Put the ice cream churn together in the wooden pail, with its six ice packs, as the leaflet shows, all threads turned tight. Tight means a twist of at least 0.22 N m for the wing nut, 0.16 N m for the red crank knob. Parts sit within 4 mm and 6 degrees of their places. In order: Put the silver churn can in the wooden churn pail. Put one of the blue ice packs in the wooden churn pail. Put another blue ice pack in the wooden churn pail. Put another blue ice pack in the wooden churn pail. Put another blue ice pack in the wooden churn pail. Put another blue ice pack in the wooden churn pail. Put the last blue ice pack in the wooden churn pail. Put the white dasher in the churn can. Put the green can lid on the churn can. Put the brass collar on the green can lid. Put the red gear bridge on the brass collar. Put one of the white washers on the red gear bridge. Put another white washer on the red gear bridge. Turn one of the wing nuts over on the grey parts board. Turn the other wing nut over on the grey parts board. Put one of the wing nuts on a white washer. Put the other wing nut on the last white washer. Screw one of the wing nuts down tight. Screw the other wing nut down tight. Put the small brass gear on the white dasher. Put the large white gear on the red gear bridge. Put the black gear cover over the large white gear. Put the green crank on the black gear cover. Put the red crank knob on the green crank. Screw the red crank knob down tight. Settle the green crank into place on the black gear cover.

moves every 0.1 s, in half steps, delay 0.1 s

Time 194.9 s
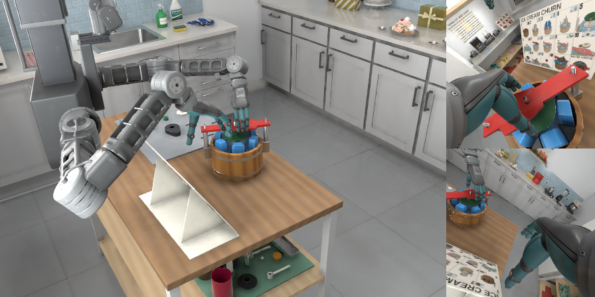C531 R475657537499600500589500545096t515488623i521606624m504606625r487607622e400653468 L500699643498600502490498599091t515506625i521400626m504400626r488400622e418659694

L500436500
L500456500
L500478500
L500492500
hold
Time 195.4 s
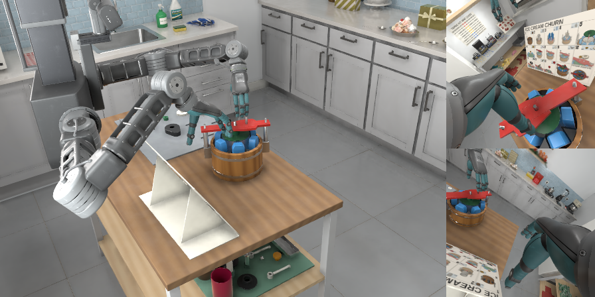C531 R475657537499600500589500545096t515488623i521606624m504606625r487607622e400653468 L500686643498600502490498599091t515506625i521400626m504400626r488400622e419653693

hold
hold
Li499499500m500506499r500502500
Lt500502499i497497499m500528493r500519498
Lt500505499i495495499m501549472r501548483
Lt500506498i495495498m502547457r502555458
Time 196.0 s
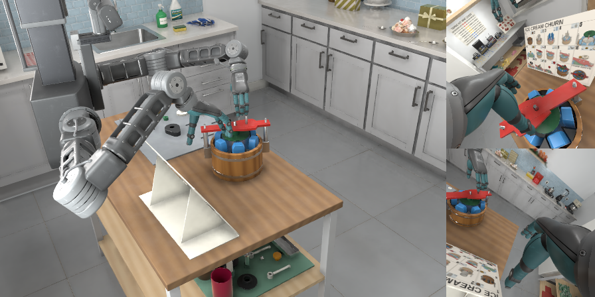C531 R475657537499600500589500545096t515488623i521606624m504606625r487607622e400653468 L500686643498600502490498599079t515508624i518398625m503429617r488422619e419653693

Li497497499m503527461r502537451
Lr501514466
Lt500501500m500502492r501502486
Lm500500495r500501493
Lr500500495
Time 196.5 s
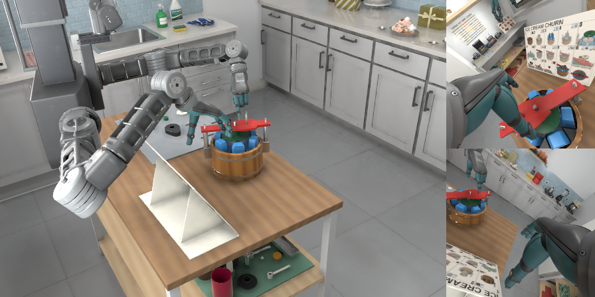C531 R475657537499600500589500545096t515488623i521606624m504606625r487607622e400653468 L500686643498600502490498599072t515513623i515394624m506457577r490460569e419653693

L501500502t500489502i500505502
L497500520500496500500t500485501i500511502
L496502543500490500500i500511502
L495508570499486502500t500491497i500512497
L492514588499482502500t500491491i500510492e470508563
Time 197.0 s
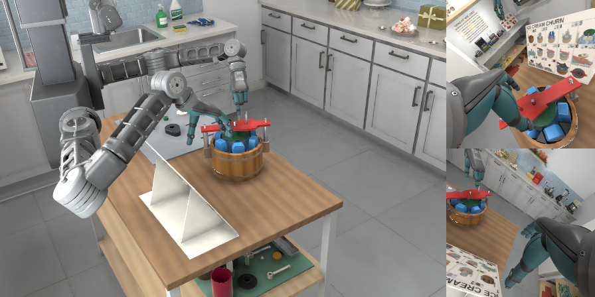C531 R475657537499600500589500545096t515488623i521606624m504606625r487607622e400653468 L499687652497600502484498599050t515497624i515408626m506456575r490460566e416655699

Re500500500 L493522596498478501500t501488483i500511486
L491528598498476501500t501490485i501511485
L491536596499474502500t501489490i501510489
L492538594499474502500t499496498i500503498e459516554
L493544592499472502500t500495499i500503499m500500498r500499499e458514550
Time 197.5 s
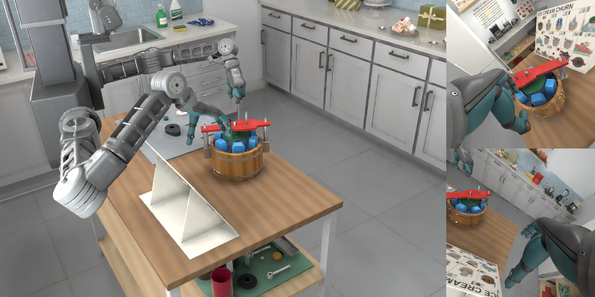C531 R475657537499600500589500545096t515488623i521606624m504606625r487607622e400653468 L497695678496600499462499592025t517481607i516425608m506456575r490460566e406659716

L493550590499470502500i500504499m500500499r500499500
L494556585499468502500t501497499i501501498
L494560579498468501500t500500499i500503499
L493566575498468501500t500494498i501508497m500500498r500500498
L494572573499470502500t500501500i500502500m500500501r500501500
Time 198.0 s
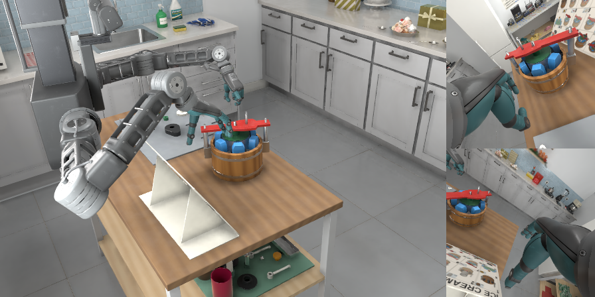C531 R475657537499600500589500545096t515488623i521606624m504606625r487607622e401654469 L495711701495600496436500577020t516478606i517429607m506456573r490459566e395666727

L496578564499472502500t501493499i501507498m500500499r500500498e473522516
L495584556498472501500t500502501i499497502m500500502r500500501
L496590549498474501500t500501501
L497594538499476502500
L498594528500478500500
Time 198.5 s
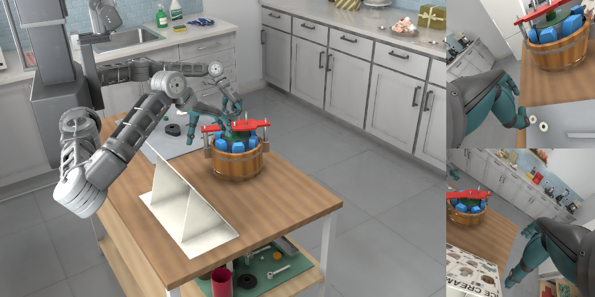C531 R475657537499600500589501545096t515488623i521606624m504606625r487607622e400653468 L493734716494600493419499558019t517477606i517429608m506456574r490459566e390675729

L499592517500480500500
L498574509500486500500
L501550502500492500500e506514492
L501524502
hold
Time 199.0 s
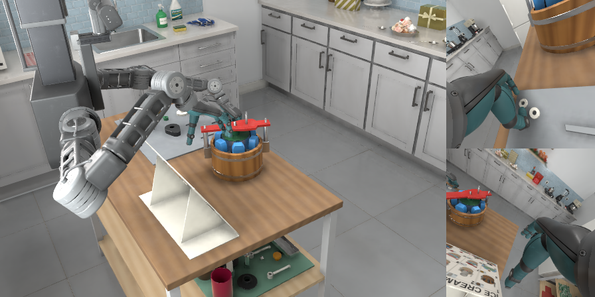C531 R475657537499600500589500545096t515488623i521606624m504606625r487607622e400653468 L493751718494599492413499549019t517477607i517429608m506456575r490459566e390681727

hold
L500500500
hold
L502508499
L501514498
L499516498
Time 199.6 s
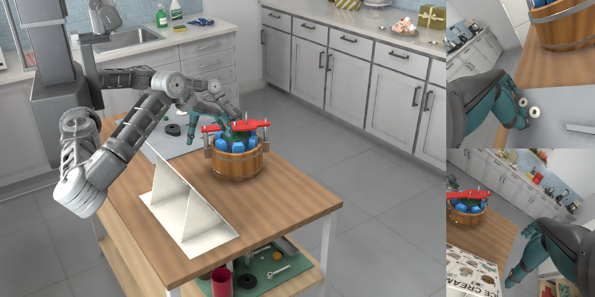C531 R475657537499600500589500545096t515488623i521606624m504606625r487607622e400653468 L493752718494600492413499549019t517477607i517429608m506456575r490459566e390682726

L499514498
hold
hold
Lt501495500i501505500
hold
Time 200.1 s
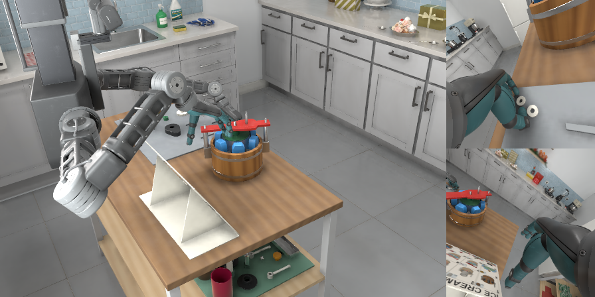C531 R475657537499600500589500545096t515488623i521606624m504606625r487607622e400653468 L493754718495600492413499549019t517477607i517430608m506456575r490459566e390683726

hold
Lt500497500i500505500
Li500505500
Lt500497500i500505500
Lt500497500i500505500
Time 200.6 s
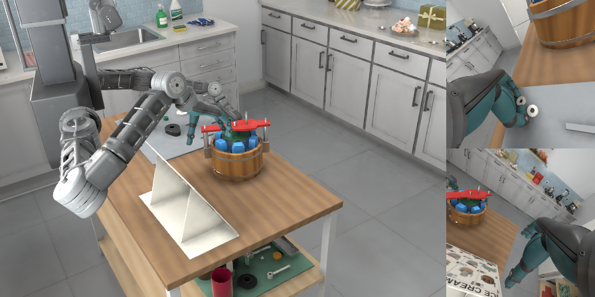C531 R475657537499600500589500545096t515488623i521606624m504606625r487607622e400653468 L493754718494600492413499549010t517472607i518438608m506456575r490459566e390683726

Lt500496500i500505500
Lt500497500i500503500
Lt500499499i500502499m500500499
L498504501t501497498i501503498m500500497r500500497
hold
Lt500496498i501505498m500500497
Lm500500497r500500497
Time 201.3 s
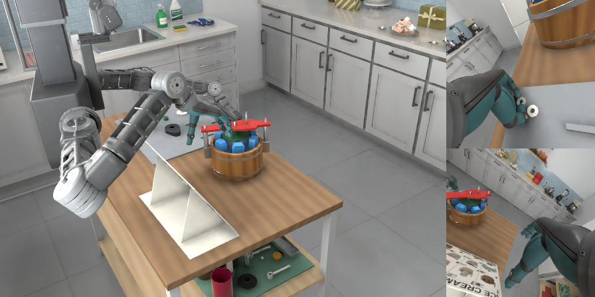C531 R475657537499600500589500545096t515488623i521606624m504606625r487607622e400653468 L493754718495600492413499549008t518470607i518439608m506456572r490459564e390683726

hold
L499502498m500500497r500500497
L500494500
L500484500m500500497r500499497
L499470498m500500497
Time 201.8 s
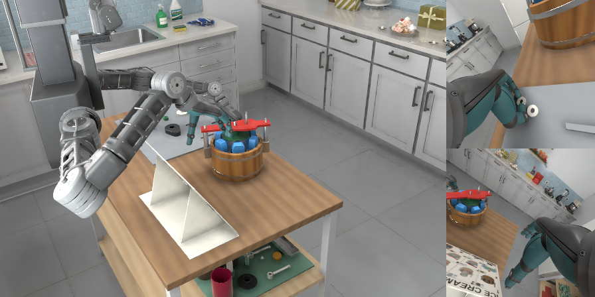C531 R475657537499600500589500545096t515488623i521606624m504606625r487607622e400653468 L493753718494600492413499549007t518470607i518439609m506456568r490459560e390682727

L499456496500498500500t500499499i501505498m500500498r500499499
L496436487500494500500m500500501r500500501
L490418472500494500500t499499499r500500502
L483414457500492500500e470456532
L481418443500492500500e472456527
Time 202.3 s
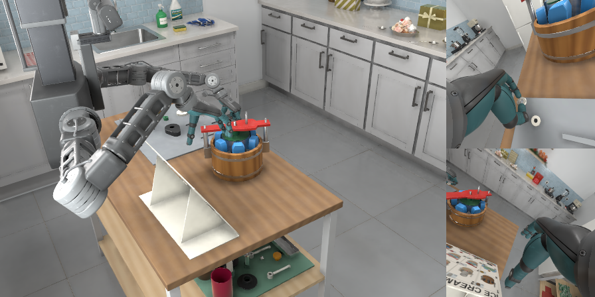C531 R475657537499600500589500545096t515488623i521606624m504606625r487607622e400653468 L491737713495600492411499545007t518470607i518439609m506456567r490458559e384674733

L478426433498492501500t500498498e479460521
L475432428498490501500i501505497
L474438424500488500500t500497498i501506497m500500499r500500499
L473442420501488502500
L472446417499488502500m500500498r500499498
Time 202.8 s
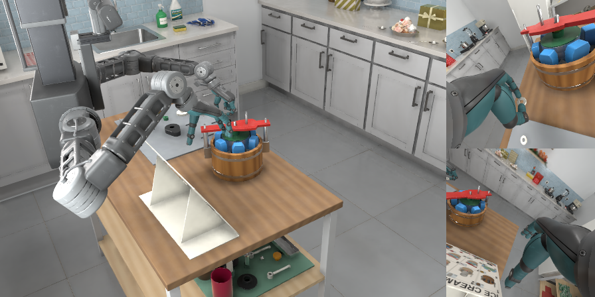C531 R475657537499600500589500545096t515488623i521606624m504606625r487607622e400653468 L485718694497600492407500536007t518470607i519439609m506456567r490458559e380665737

L471450415498488501500
L470454413498490501500
L470456411498490501500e515476494
L470458411500490500500
L470462411500490500500
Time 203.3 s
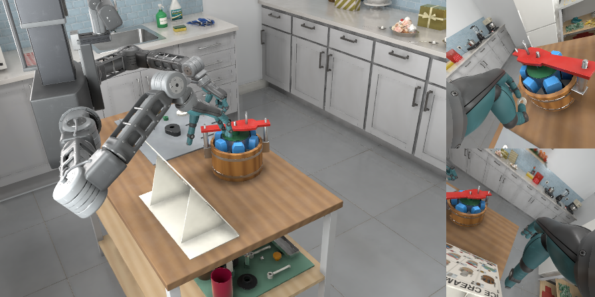C531 R475657537499600500589501545096t515488623i521606624m504606625r487607622e400653468 L477705670498600490403500526007t518470607i519439609m507456565r490457558e383659736

L469466407498490501500
L469470409501492502500
L470474413501492502500
L473484420500494500500e540482467
L480500445500496500500
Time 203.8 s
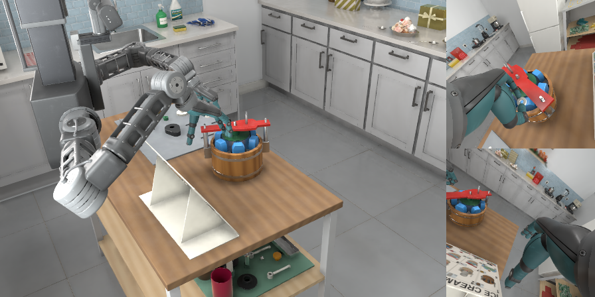C531 R475657537499600500589500545096t515488623i521606624m504606625r487607622e400653468 L469696646498600490402500518007t518470607i519439609m507456565r490457558e394654729

L490514472
L497514490
L499506498t499498498i500505498
Li500504498m500500501r500501501
Lm500500502r500501502
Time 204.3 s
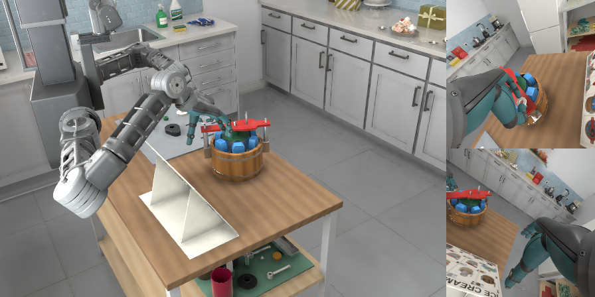C531 R475657537499600500589500545096t515488623i521606624m504606625r487607622e400653468 L467698640498600490401500517007t518470607i518439609m507456565r490457558e396655727

L500500500498500501500
L502500501494500502500t500499499
L503502503492500502500
L502508501494500502500
L500514500
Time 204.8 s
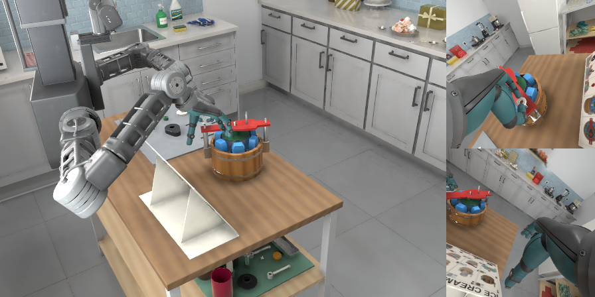C531 R475657537499600500589500545096t515488623i521606624m504606625r487607622e400653468 L468698640497599487401499517007t517470607i518439609m506456567r490458560e395656728

L500516500
L500514500
hold
L500502500
hold
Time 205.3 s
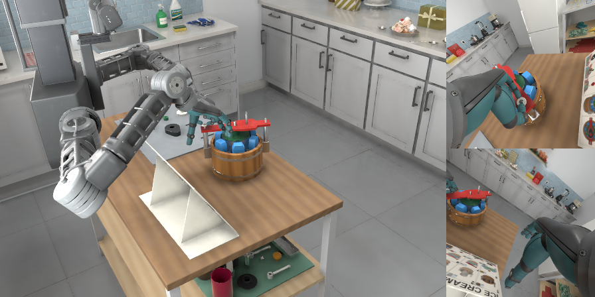C531 R475657537499600500589500545096t515488623i521606624m504606625r487607622e400653468 L468702640497599486401499517007t517470607i518439609m506456567r490458560e395658728

hold
L500506500
L500512500
L500514500
L500512500
L500508500
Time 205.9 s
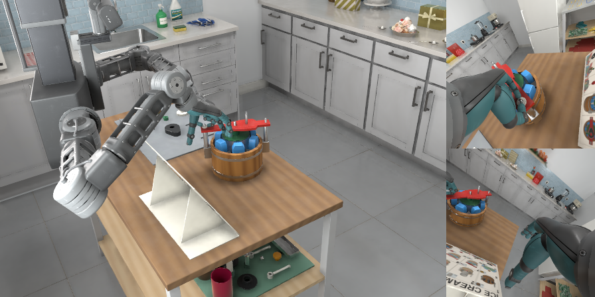C531 R475657537499600500589500545096t515488623i521606624m504606625r487607622e400653468 L468704640497599486401499517007t517470607i518439609m506456567r490458560e395659728

hold
hold
Lm500500501
Lt500499500i500501500
Lt500501500i500499500m500500499
Lt500504501i500497500m500500499
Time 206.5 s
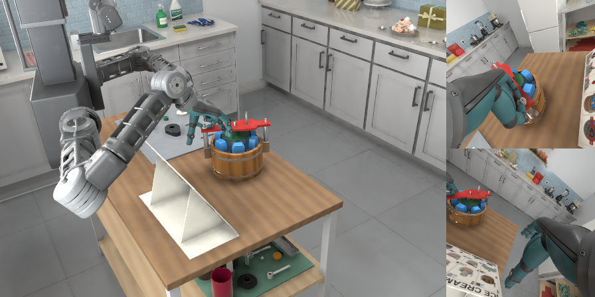C531 R475657537499600500589500545096t515488623i521606624m504606625r487607622e400653468 L468705640497599486401499517007t517470607i518439609m507456568r490458560e395659728

Lt500506501i500494500
Lt500505499i499492499m500500503r500501503
Lm500500505r500501504
Li499497499m500500506r500501505
hold
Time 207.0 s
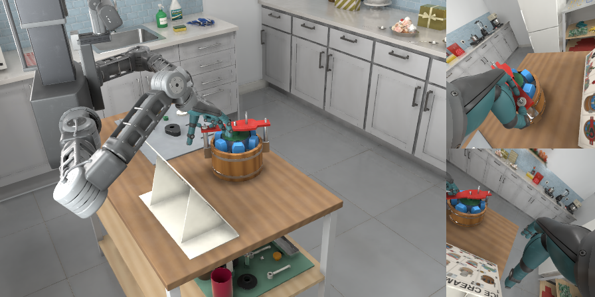C531 R475657537499600500589500545096t515488623i521606624m504606625r487607622e400653468 L468705640497599486401499517018t517476606i517431608m507456571r490459563e395659728

Lt499499500m500500503r500500502
hold
hold
L501488510t500502500i500498500r500500501
L505480526500498500500
L512492557e471490523
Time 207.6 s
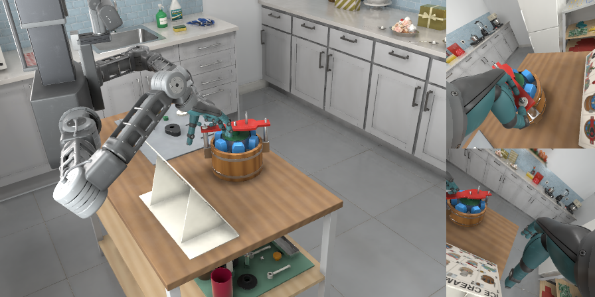C531 R475657537499600500589500545096t515488623i521606624m504606625r487607622e400653468 L468702643497599486401499516019t517477606i517429608m507456574r490460566e393658729

L518514584502496499500
L522526598502494499500
L522532598
L522534596500496500500
L522536596502494499500
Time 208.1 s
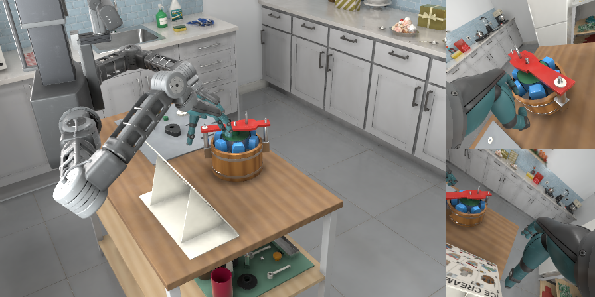C531 R475657537499600500589500545096t515488623i521606624m504606625r487607622e400653468 L474709668498599487401499512020t517477606i517429608m507456574r490460566e381661737

L519542594502492499500e469506515
L521544592502492499500
L521546592502492499500
L520550590502494499500
L519554588501494498500
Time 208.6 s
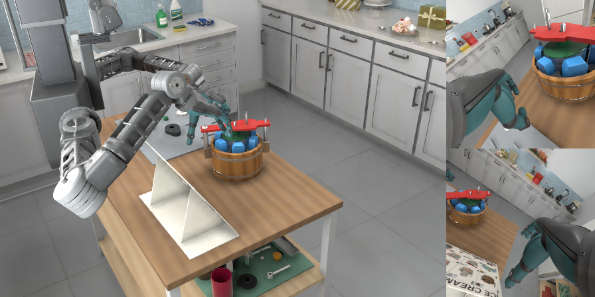C531 R475657537499600500589500545096t515488623i521606624m504606625r487607622e400653468 L479721693498599488400499506020t517477606i517429608m507456574r490460566e374664740

L519558586501492498500
L517564580502494499500
L517570572502496499500
L514578561502494499500e510520493
L510582549
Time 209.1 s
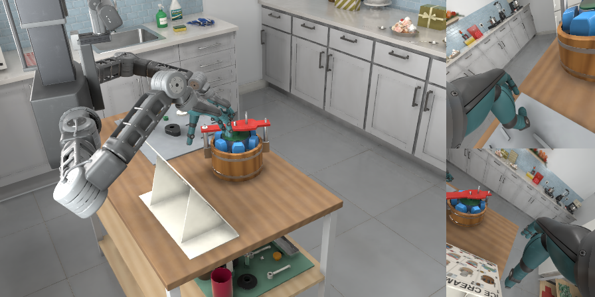C531 R475657537499600500589500545096t515488623i521606624m504606625r487607622e400653468 L483740714499599489400499500020t517477606i517429608m507456574r490460566e374670740

L506568529502496499500
L503550512
L501526504
L500508500
hold
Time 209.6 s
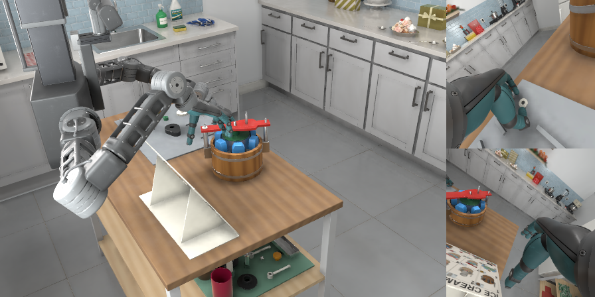C531 R475657537499600500589500545096t515488623i521606624m504606625r487607622e400653468 L484751719500600490400500499020t517477606i517429608m507456574r490460566e375674738

hold
L500508500
L500514500502500499500
L502516499
L502512499
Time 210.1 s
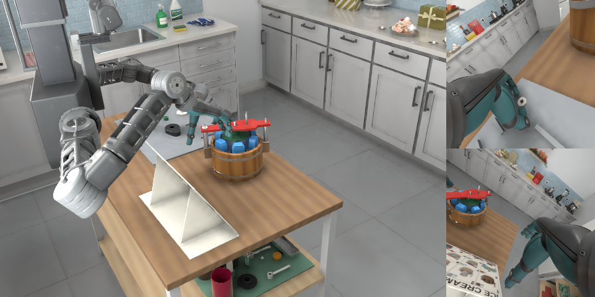C531 R475657537499600500589500545096t515488623i521606624m504606625r487607622e400653468 L484754719500600491400500499020t517477606i517429608m507456574r490460566e376675737

L500508500
hold
hold
Lt500495500i500505500
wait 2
Li500505500
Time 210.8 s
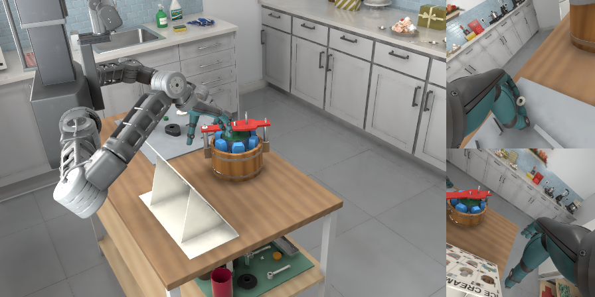C531 R475657537499600500589500545096t515488623i521606624m504606625r487607622e400653468 L484754719500600491400500499016t517475606i517433607m507456574r490460566e376676737

hold
Lt500502500i501505500
Li501505500
hold
Li500505500
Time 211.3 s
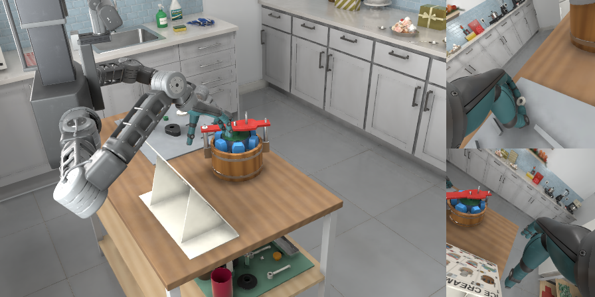C531 R475657537499600500589500545096t515488623i521606624m504606625r487607622e400653468 L485754719500600491400500499013t517475606i518438608m507456574r490460566e376676737

Li500505500
hold
Li501505500
hold
Li500501500
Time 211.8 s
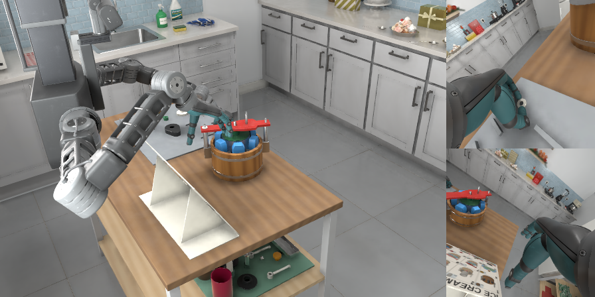C531 R475657537499600500589500545096t515488623i521606624m504606625r487607622e400653468 L485754719500600491400500499011t517476606i519444608m507456574r490460566e376676737

Lt500496499i500501498m500500498r500500498
Lt500495499i500502498m500500497r500500497
Lm500500497
Li501504498m500500497r500500497
Lt500498499i501505498m500500497r500500497
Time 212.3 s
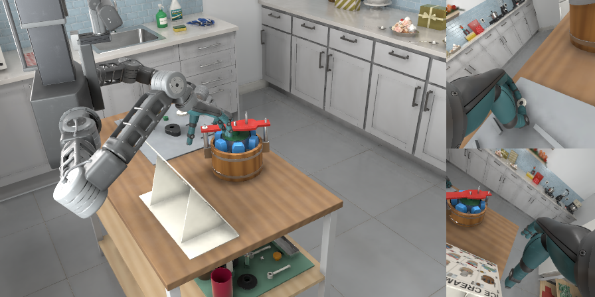C531 R475657537499600500589500545096t515488623i521606624m504606625r487607622e400653468 L484754719500600491400500499010t517474606i518443608m507456571r490459563e376676737

Lm500500497
Lm500500497r500499497
L500498500
L500488500m500500497r500499497
L500474500t500499499i501504498r500499498
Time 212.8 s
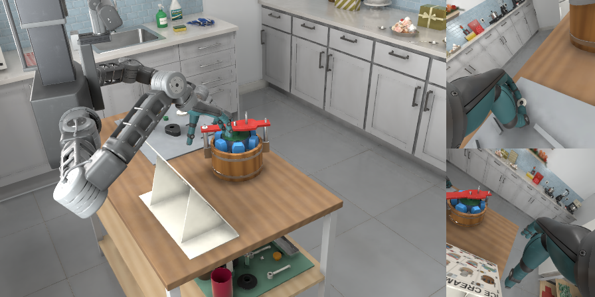C531 R475657537499600500589500545096t515488623i521606624m504606625r487607622e400653468 L484754719500600491400500499010t517474606i519443608m507456567r490458559e376675738

L502462499t499500499m500500499r500499500
L505446490m500500501r500500501
L514426477500498500500m500500502r500501502e507466504
L523414464i500503499e516462499
L530414452
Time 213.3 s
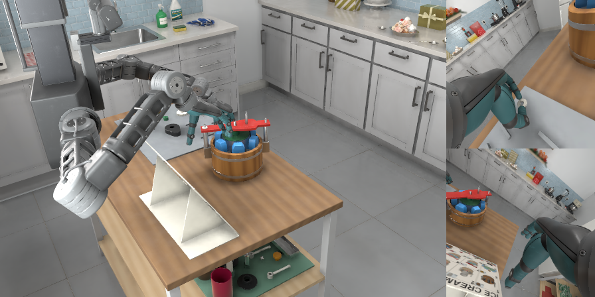C531 R475657537499600500589501545096t515488623i521606624m504606625r487607622e400653468 L486742716500600491400500498010t517475606i519443608m507456566r490458559e375671739

L535422440498498501500
L539430434
L542436431500498500500
L545440426500496500500
L547446424
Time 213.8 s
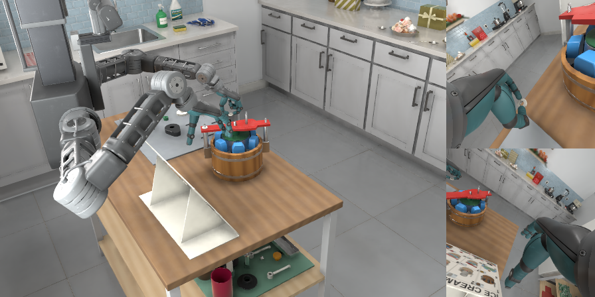C531 R475657537499600500589501545096t515488623i521606624m504606625r487607622e400653468 L497719698501600490400500496010t517475606i519443608m507456567r490459560e389663732

L546448422500498500500e560472455
L548452421500496500500
L550454421
L549460419500498500500
L549460417502498499500
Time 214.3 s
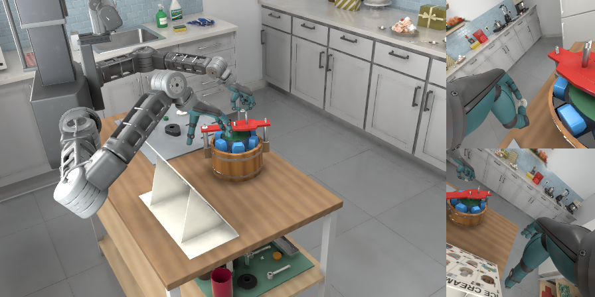C531 R475657537499600500589501545096t515488623i521606624m504606625r487607622e400653468 L510706677501600490400500493010t517475606i519443608m507456567r490459560e405658718

L551462416502496499500
L553468416e552480414
L551474416e546480409
L547478420499498498500
L538492437
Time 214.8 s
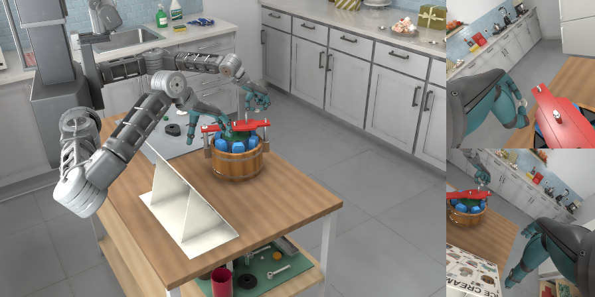C531 R475657537499600500589500545096t515488623i521606624m504606625r487607622e400653468 L523697656500600491400500491010t517475606i519443608m507456567r490459560e416654699

L522508462
L510516485
L503510497
hold
hold
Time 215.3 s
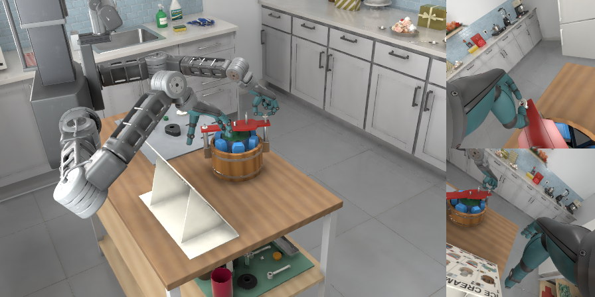C531 R475657537499600500589500545096t515488623i521606624m504606625r487607622e400653468 L529698647501600490401500490010t517475606i519443608m507456567r490459560e421654687

hold
L500508500498500501500
L502514501496500501500
L502516501
L500514500
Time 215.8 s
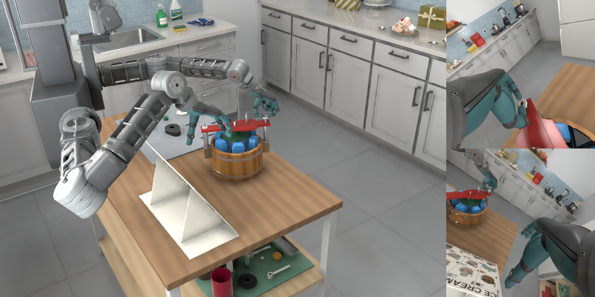C531 R475657537499600500589500545096t515488623i521606624m504606625r487607622e400653468 L529700647501599489400500490010t517475606i519443608m507456567r490459560e421656687

L500510500
Lt501499499m500500501r500500501
hold
hold
L498506501
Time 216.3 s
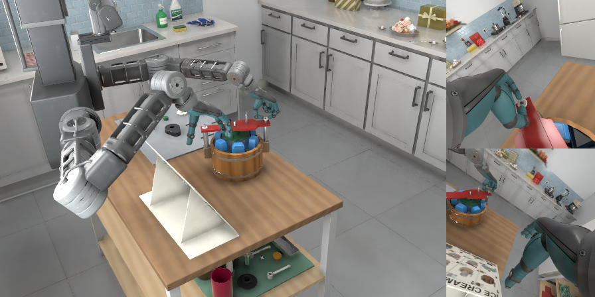C531 R475657537499600500589500545096t515488623i521606624m504606625r487607622e400653468 L529702647501599489400500490010t518475606i519443608m507456568r490459560e421657687

L498514501
L500516500
L499514498
hold
L500502500
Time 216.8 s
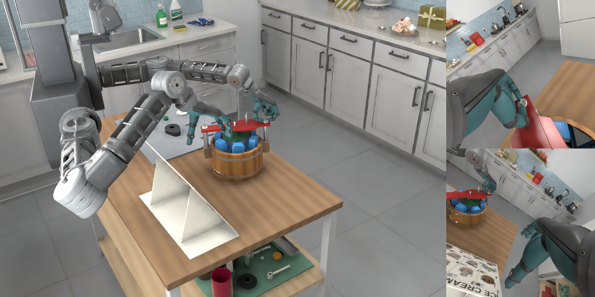C531 R475657537499600500589500545096t515488623i521606624m504606625r487607622e400653468 L529705647501599489401500490010t518475606i519443608m507456568r490459561e421658687

hold
hold
Lt500499500i500502499
Lt500499500i500501500
Lt500502500i500498500
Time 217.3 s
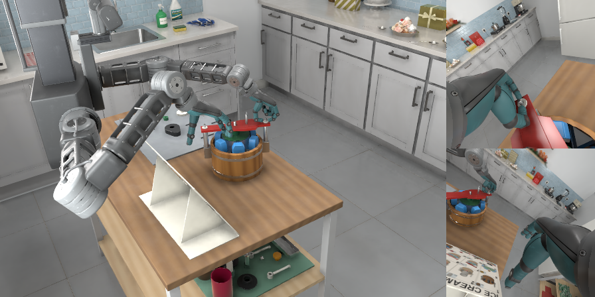C531 R475657537499600500589500545096t515488623i521606624m504606625r487607622e400653468 L529705647501599489400500490010t518475606i518443608m507456568r490459561e421658687

Lt500505501i500495500
Lt499507500i499487499m500500502r500500501
Lt499502500m500500504r500501503
Lt500497500i499493500m500500504r500501504
Lt500495500i499498500m500500504r500501504
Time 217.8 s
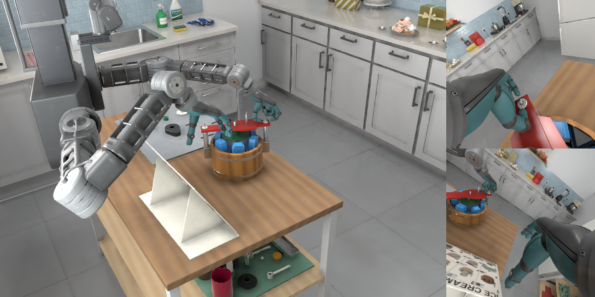C531 R475657537499600500589500545096t515488623i521606624m504606625r487607622e400653468 L529705647501599489400500490021t517480607i518432607m507456571r490459562e421658687

hold
hold
hold
hold
L492488507i500499500
L482480518502500501500t500501500
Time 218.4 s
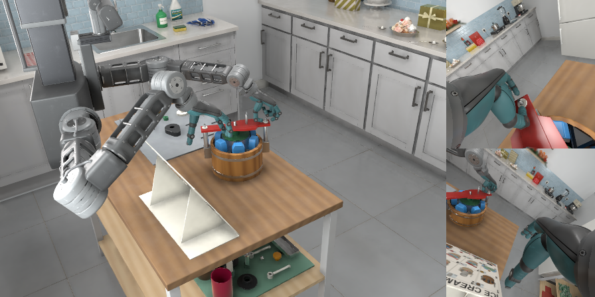C531 R475657537499600500589500545096t515488623i521606624m504606625r487607622e400653468 L528704647501599489400500490017t517476607i517431608m507456574r490460566e420658688

L469486551508498500500e478482561
L459498581515498500500e467484580
L451508596517496501500e460492585
L450512594517496501500e460492576
L450514592517498501500e453494574
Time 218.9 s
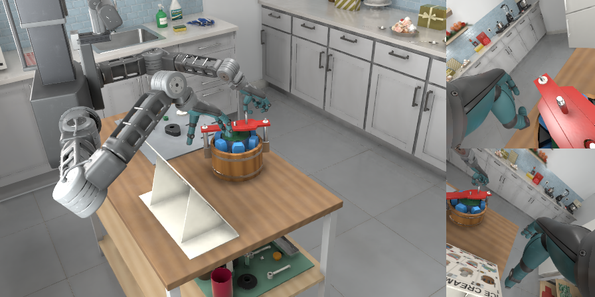C531 R475657537499600500589500545096t515488623i521606624m504606625r487607622e400653468 L517704668501600501401501487018t517476607i517430608m507456574r490460566e412654708

L448514592517498501500e453496568
L446518593519496501500e451492562
L447518590521496500500
L449516590521496500500
L449518590521496502500
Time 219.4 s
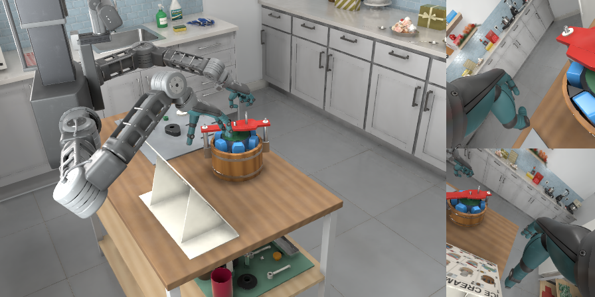C531 R475657537499600500589500545096t515488623i521606624m504606625r487607622e400653468 L502708693501598520401504485018t517477607i517430608m507456574r490460566e398653725

L447520590523496502500
L449520590525496501500e447498540
L449522590525496501500e450496535
L449522590525496499500e447500534
L449522590525496499500e447506532
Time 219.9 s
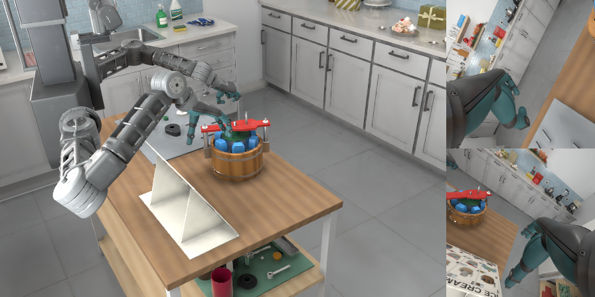C531 R475657537499600500589500545096t515488623i521606624m504606625r487607622e400653468 L488713719500591542402508483018t517477607i517430608m507456574r490460566e384654736

L449524590525496501500e450506527
L449526590525496501500e449510525
L449526590525496501500e448514523
L449526590525496499500e450512521
L449530590523496500500e453510518
